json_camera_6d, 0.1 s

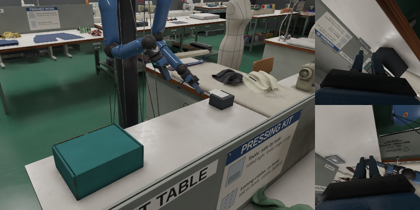R 54 -154 1336, 44 75 49, -50 -24 83, 14. L 277 -86 1554, 47 71 -53, 54 24 80, 26. Base. Camera 724, 3 -89 -46
{"right": {"position": [0.054, -0.154, 1.336], "rotation": [-0.742, 0.612, -0.273, -0.503, -0.240, 0.830], "gripper": 0.014}, "left": {"position": [0.277, -0.086, 1.554], "rotation": [-0.696, 0.666, 0.269, 0.543, 0.244, 0.803], "gripper": 0.026}, "base": [0.000, 0.000, 0.000]}

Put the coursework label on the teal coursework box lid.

{"right": {"position": [0.054, -0.154, 1.336], "rotation": [-0.742, 0.612, -0.273, -0.503, -0.240, 0.830], "gripper": 0.014}, "left": {"position": [0.293, -0.079, 1.572], "rotation": [-0.776, 0.620, 0.114, 0.431, 0.389, 0.814], "gripper": 0.026}, "base": [0.000, 0.000, 0.000]}
